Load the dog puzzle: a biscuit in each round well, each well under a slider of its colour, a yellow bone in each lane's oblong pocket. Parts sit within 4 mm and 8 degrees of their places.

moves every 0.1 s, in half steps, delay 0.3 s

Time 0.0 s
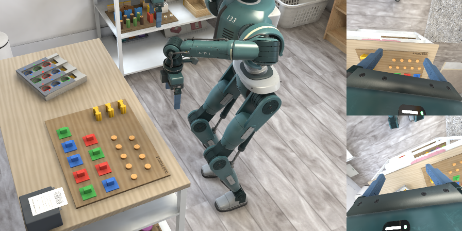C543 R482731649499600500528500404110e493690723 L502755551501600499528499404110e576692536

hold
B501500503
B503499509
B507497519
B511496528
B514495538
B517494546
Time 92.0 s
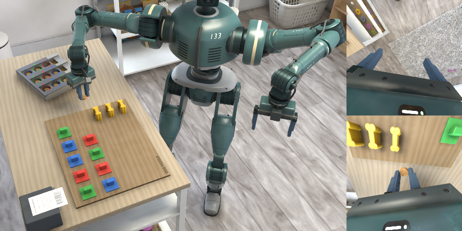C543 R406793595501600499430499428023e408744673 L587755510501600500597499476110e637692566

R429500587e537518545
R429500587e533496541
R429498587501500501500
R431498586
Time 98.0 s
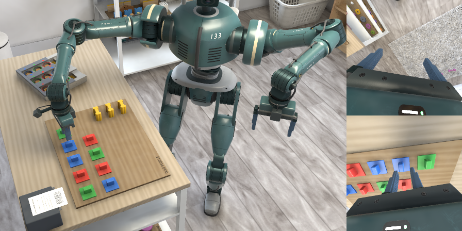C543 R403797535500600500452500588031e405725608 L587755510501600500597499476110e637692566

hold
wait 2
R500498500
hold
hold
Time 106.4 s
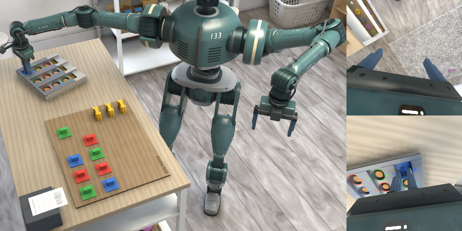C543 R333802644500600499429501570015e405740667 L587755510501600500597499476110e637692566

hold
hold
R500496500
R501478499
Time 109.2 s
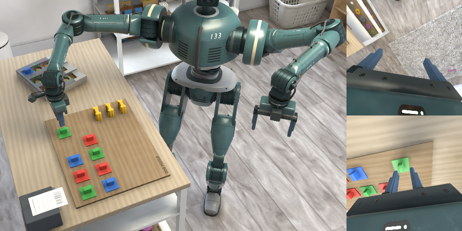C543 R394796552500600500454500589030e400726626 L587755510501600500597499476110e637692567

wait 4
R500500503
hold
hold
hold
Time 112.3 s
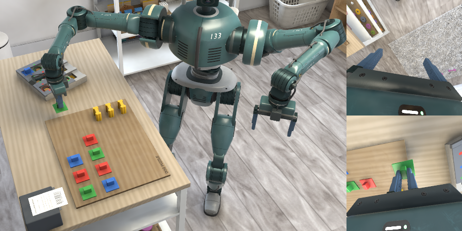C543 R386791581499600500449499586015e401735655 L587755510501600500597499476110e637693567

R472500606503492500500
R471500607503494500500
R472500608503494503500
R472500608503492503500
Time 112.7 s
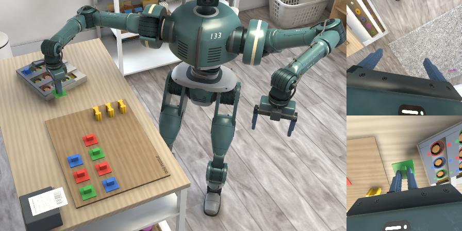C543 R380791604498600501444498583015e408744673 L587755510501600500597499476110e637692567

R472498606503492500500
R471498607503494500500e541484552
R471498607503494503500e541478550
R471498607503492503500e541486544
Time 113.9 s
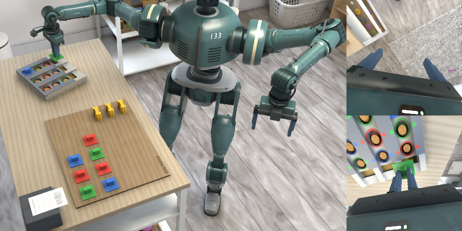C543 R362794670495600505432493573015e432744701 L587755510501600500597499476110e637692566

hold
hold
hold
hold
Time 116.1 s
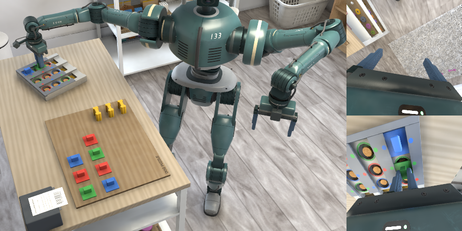C543 R343802655500600499429501571015e414745682 L587755510501600500597499476110e637692567

hold
hold
R500502500500500500510
R500502500500500500507
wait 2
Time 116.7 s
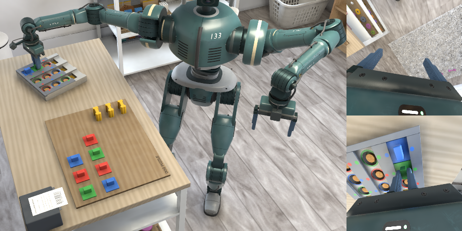C543 R342802653500600499429501571015e412744681 L587755510501600500597499476110e637692567

R500488500
R501466499
R515458478500502500500
R539468444500504500500
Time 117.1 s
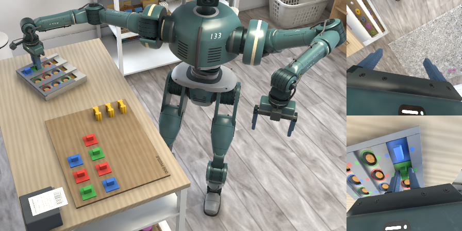C543 R342802653500600499429501571022e413744681 L587755510501600500597499476110e637692567

R558482417500506500508e509508511
R565492410500508500500e506510505
R566498409500508500500e500508497
R566502406501508499500e494500492
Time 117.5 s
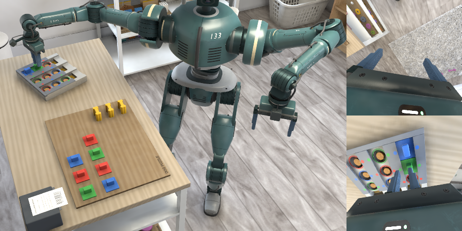C543 R347795645499600499430501572022e414744683 L587755510501600500597499476110e637692567

R566502406500508497500e487498482
R568502404499506499500e482496475
R566500406499506499500e479492470
R566502406500506500500e476490464
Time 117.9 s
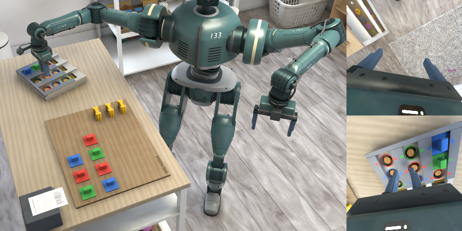C543 R362795626499600500435500576030e413744681 L587755510501600500597499476110e637693566

R566500406500508500500
R568500407499508499500
R568500407499506499500
R566500406500506500500
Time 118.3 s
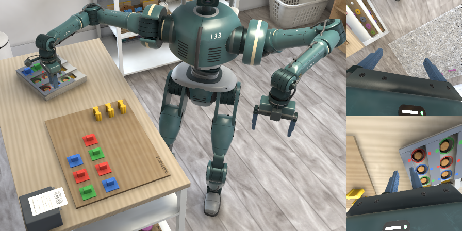C543 R376795606499600500438500579030e408742673 L587755510501600500597499476110e637692566

R566502406500508500500
R566502406499508499500
R565500407499506499500
R566500409499506499500
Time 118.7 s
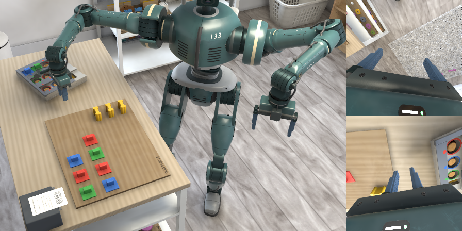C543 R391794586499600500443500582030e402736659 L587755510501600500597499476110e637692567

R566500406499508499500e495468400
R565500407500508500500
R562500410499506501500
R560506419500506500500
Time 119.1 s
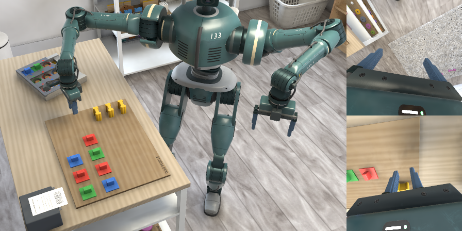C543 R406795567500600500447500585030e399729638 L587755510501600500597499476110e637692567

R547508435499506499500
R533512456499508499500
R516510477
hold
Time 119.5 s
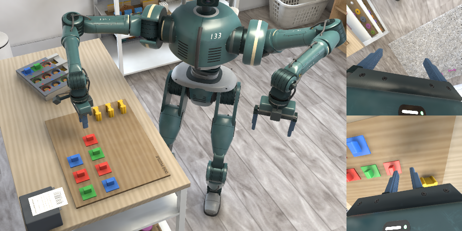C543 R419795548500600501452499588030e402725618 L587755510501600500597499476110e637692567

R501500499
R500500500
hold
R500510500500502500500
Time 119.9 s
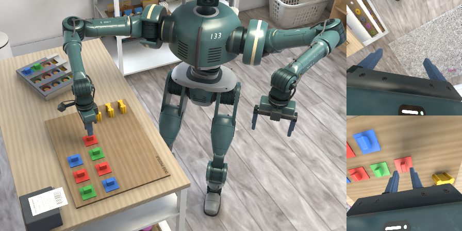C543 R422797544500600500455500589030e403726615 L587755510501600500597499476110e637692567

R500524500
R500538500499502501500
R500542500
R500534500499500499480
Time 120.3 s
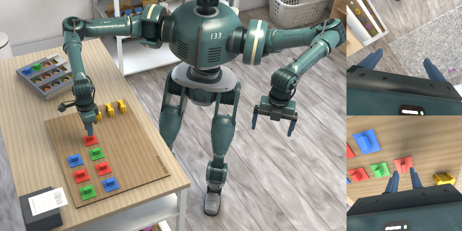C543 R422799544500600500455500589030e403726615 L587755510501600500597499476110e637692566

R500518500
R500506500500500500500
hold
hold
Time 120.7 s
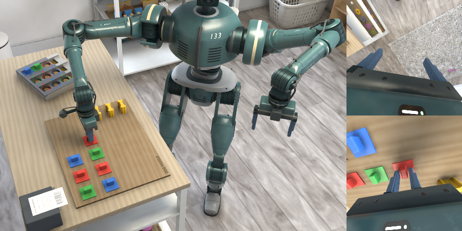C543 R422806544501600499456501590016e403729614 L587755510501600500597499476110e637692567

R499502501500500500494
hold
hold
hold
R500478500e500486503
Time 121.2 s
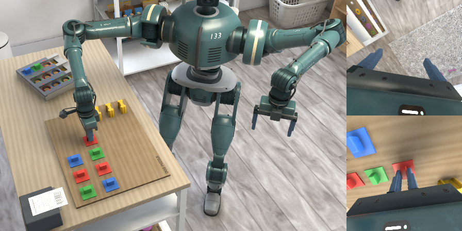C543 R422806544501600499456501590015e403729614 L587755510501600500597499476110e637692567

R497454506
R485436530500498500500
R472436559501494501500
R460454583501494501500
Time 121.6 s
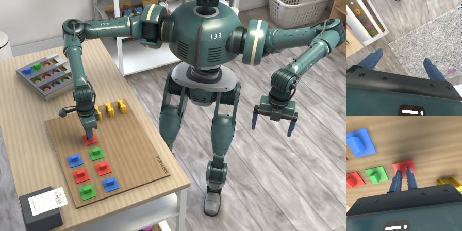C543 R422801544500600499456501590015e402726615 L587755510501600500597499476110e637692566

R455476598503494500500
R452492603503494500500
R451498605504492501500
R451500605504492501500
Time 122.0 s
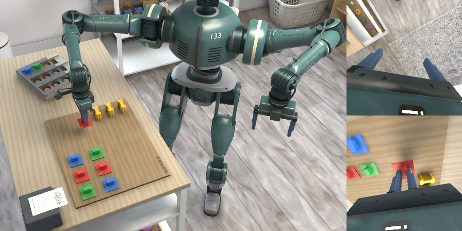C543 R414792561500600499452500588015e399727634 L587755510501600500597499476110e637692566

R453500606501494501500
R451500608501494501500e532544604
R450498606504494501500e537546592
R452500603504492501500e542542583
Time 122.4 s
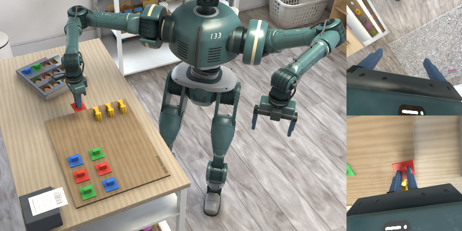C543 R404791583499600501448499585015e401735658 L587755510501600500597499476110e637692567

R452500603503492503500e548536580
R453500606501494501500
R453500606503494500500e549506568
R451500605504494501500
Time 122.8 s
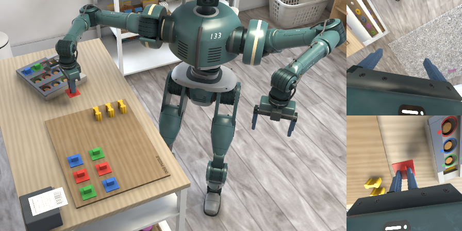C543 R393791605498600502443497582015e411745678 L587755510501600500597499476110e637692566

R451498602504494501500
R452498603501494501500e546480551
R451498605501492501500e541476544
R451498605503492503500e537486534
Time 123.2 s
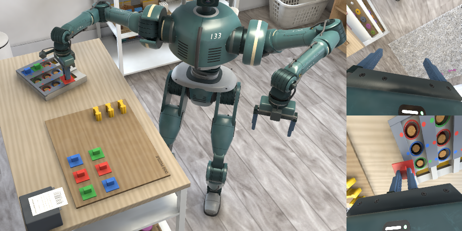C543 R382791627497600503439496579015e421746691 L587755510501600500597499476110e637693567

R452498603503494503500e533500526
R452500603501494501500e529500522
R452504603501492501500e519494515
R458514595503492500500e515496511
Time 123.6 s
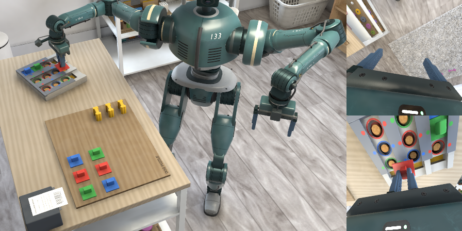C543 R372791650496600504435494576015e429743699 L587755510501600500597499476110e637692567

R463520580504494501500e509500505
R475528553503494503500
R487528526501494501500
R495518509501496501500
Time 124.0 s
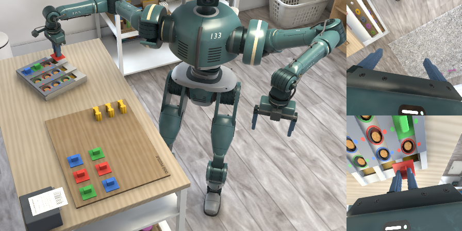C543 R362794670496600505432493573015e432742701 L587755510501600500597499476110e637692566

hold
hold
hold
R503508500497500500500
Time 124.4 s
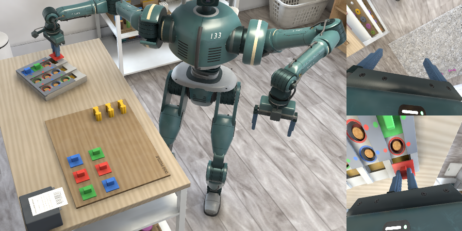C543 R360798673494600506430492570015e433743701 L587755510501600500597499476110e637692566

R503516500
R504518498
R504516496499498499500
R500512494493498496500
R494508495488500492500
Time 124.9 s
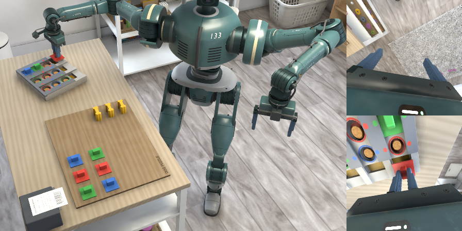C543 R361800673494600505430493571015e433744702 L587755510501600500597499476110e637692566

R490506490490500493500
R484504485
R477502478500500497500
R471502473e464504471
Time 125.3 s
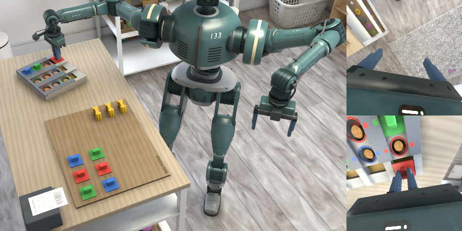C543 R360802672498600499429500570015e431745700 L587755510501600500597499476110e637692566

R466500469
R468500467
R474500475
R482500484
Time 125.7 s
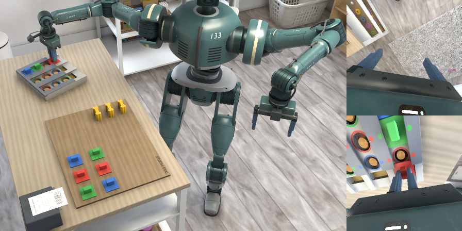C543 R355802667500600498429501570015e425745695 L587755510501600500597499476110e637692566

hold
hold
R500500500
hold
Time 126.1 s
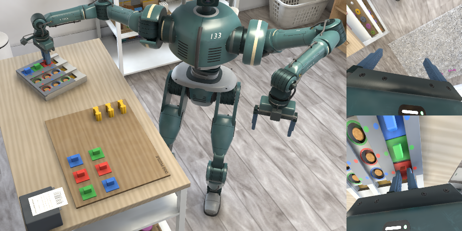C543 R351802662500600498429501570015e421744691 L587755510501600500597499476110e637692566

hold
hold
R500500500500500500510
R500500500500500500507
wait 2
R500488500
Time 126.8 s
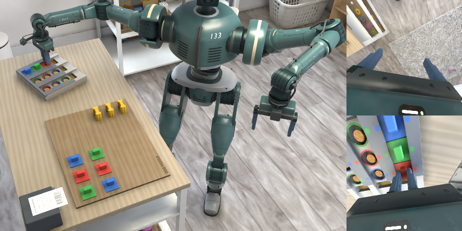C543 R351802662500600498429501570021e421744691 L587755510501600500597499476110e637692566

R501468499
R513460477500502500500e504496504
R533468441500504500500e504502504
R548482414501506501508e501502501
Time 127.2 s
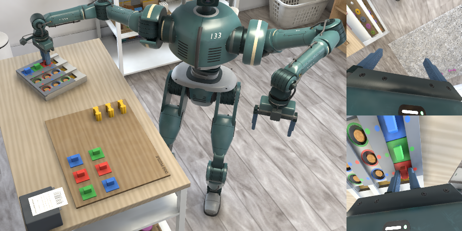C543 R351801662500600498429501570022e421743691 L587755510501600500597499476110e637692566

R555494403501506499500e494500495
R556500402500506500500e488500489
R556502402500506500500e484504482
R556500402499506499500
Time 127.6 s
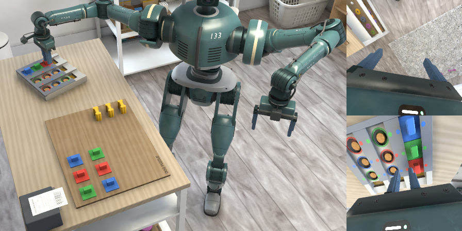C543 R358794649499600499431500573030e421743692 L587755510501600500597499476110e637692566

R556500399499506499500
R555502401499506499500
R556500402500506500500e466492457
R556500402500506500500e464494450
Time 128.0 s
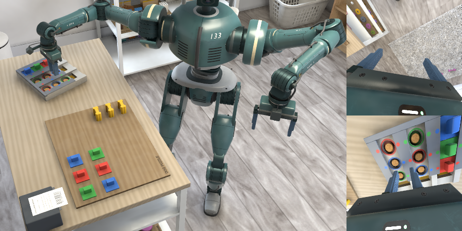C543 R371794628499600499434500576030e417743687 L587755510501600500597499476110e637692566

R555500401499506499500e461486442
R556502402499506499500e463484438
R558502400500506500500
R556500399499506499500
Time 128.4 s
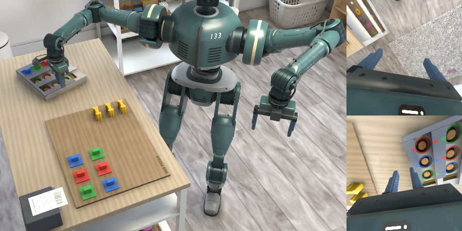C543 R383794607499600500438500578030e409740676 L587755510501600500597499476110e637692566

R556500402499506499500
R556500402500506500500
R556500402500506500500
R556500402499506499500
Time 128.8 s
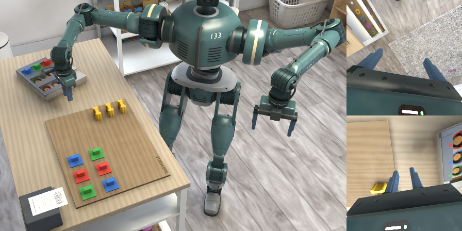C543 R397795583500600500442500582030e402735659 L587755510501600500597499476110e637692567

R556500402499506499500
R556500402500506500500
R556500402500506500500e512474393
R558502400497506500500
